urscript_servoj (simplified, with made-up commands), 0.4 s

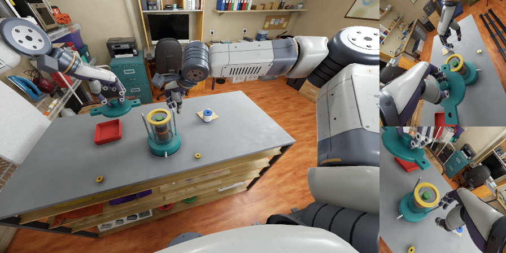R joints 116 38 -104 111 80 -63 58, 543 -72 259, 0 0 -100, 93 36 0, 30, tips 14 24 124, 24 69 125, 6 69 126, -10 40 66, -22 39 59. L joints 107 45 -90 90 115 -68 -21, 570 141 308, 0 1 -100, -40 92 1, 20, tips 15 -27 124, 24 -62 126, 7 -62 125, -10 -43 56, -22 -42 51. Torso joints 674. Base. Camera 128 -20 568, 68 -18 -71, -26 -97 0
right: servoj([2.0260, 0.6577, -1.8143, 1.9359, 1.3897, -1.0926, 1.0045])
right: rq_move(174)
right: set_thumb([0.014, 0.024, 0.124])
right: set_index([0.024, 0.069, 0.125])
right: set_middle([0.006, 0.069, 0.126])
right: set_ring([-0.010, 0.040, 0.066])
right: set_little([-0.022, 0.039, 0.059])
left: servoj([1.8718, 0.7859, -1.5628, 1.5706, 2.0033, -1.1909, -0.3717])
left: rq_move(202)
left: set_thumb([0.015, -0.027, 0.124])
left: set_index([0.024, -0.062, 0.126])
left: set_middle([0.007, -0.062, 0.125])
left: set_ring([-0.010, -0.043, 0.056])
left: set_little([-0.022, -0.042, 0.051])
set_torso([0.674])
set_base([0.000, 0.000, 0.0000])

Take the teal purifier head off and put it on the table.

right: servoj([2.0124, 0.4645, -1.8309, 1.7465, 1.3498, -1.1721, 1.2051])
right: set_thumb([0.015, 0.024, 0.124])
right: set_index([0.024, 0.070, 0.125])
right: set_middle([0.006, 0.070, 0.125])
right: set_little([-0.021, 0.039, 0.059])
left: servoj([1.7627, 0.9590, -1.6633, 1.7231, 1.8697, -1.0095, -0.3203])
left: rq_move(241)
left: set_thumb([0.017, -0.051, 0.116])
left: set_index([0.022, -0.049, 0.121])
left: set_middle([0.006, -0.051, 0.120])
left: set_little([-0.021, -0.042, 0.051])
